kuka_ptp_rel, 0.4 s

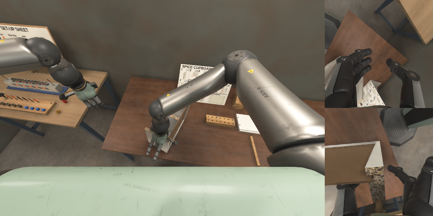R joints 86 3 -119 112 -64 -14 46, 332 9 180, 0 0 -100, -86 50 0, 40, tips 0 -30 145, 23 103 129, 0 28 147, -23 102 129. L joints 118 62 -125 121 -71 -8 -8, 496 351 356, 24 8 -97, 87 43 25, 34, tips 0 26 145, 23 -25 147, 0 -25 147, -23 -25 146. Torso joints 922. Base. Head 0 57. Camera 125 3 855, 54 0 -84, 0 -100 0

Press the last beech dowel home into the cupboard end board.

R: PTP_REL {A1 -1.49, A2 -0.24, A3 -1.05, A4 -1.86, A5 1.05, A6 -0.86, A7 -1.54}
R: GRIP(40.6)
L: PTP_REL {A1 -0.07, A2 -0.14, A3 0.00, A4 -0.29, A5 0.07, A6 0.12, A7 -0.14}
L: GRIP(34.1)
